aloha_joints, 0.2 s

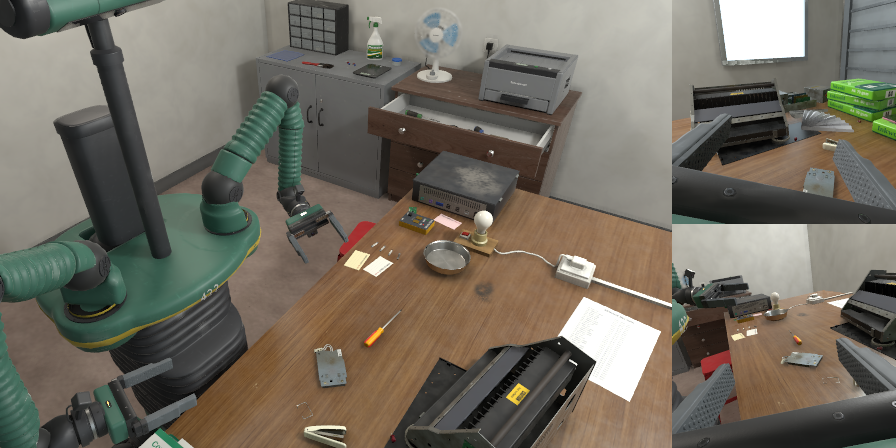R joints 54 50 5 123 52 84 4, 343 -201 956, 24 96 -12, 97 -24 7, 110. L joints 90 46 7 146 70 77 -24, 323 300 981, 89 -44 -7, -45 -86 -26, 110. Torso joints 620. Base. Camera 975 -482 1785, -50 64 -58, 79 61 -1
[1.579, 0.803, 0.126, 2.543, 1.221, 1.344, -0.423, 1.00, 0.949, 0.877, 0.092, 2.139, 0.907, 1.468, 0.076, 1.00, 0.620, 0.000, 0.000, 0.000]

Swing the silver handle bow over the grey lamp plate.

[1.578, 0.804, 0.127, 2.544, 1.223, 1.343, -0.424, 0.64, 0.949, 0.878, 0.092, 2.137, 0.907, 1.468, 0.077, 1.00, 0.620, 0.000, 0.000, 0.000]
